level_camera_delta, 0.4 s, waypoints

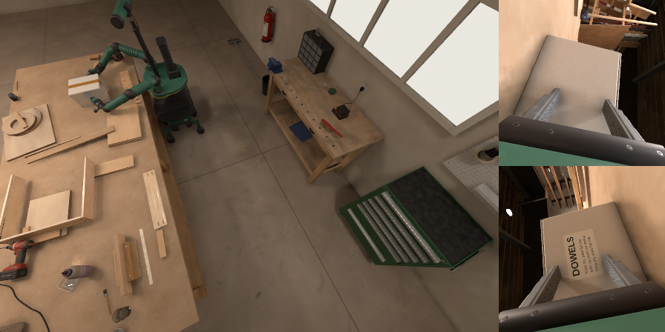R -1695 1429 1719, -19 1 -98, 0 100 1, 79. L -1588 1426 1474, -85 0 53, 0 -100 -1, 79. Base. Camera 1493, 3 89 45, 100 -4 0

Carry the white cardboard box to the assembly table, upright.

R510499484499497500501 L496503519499503500501 B500500500
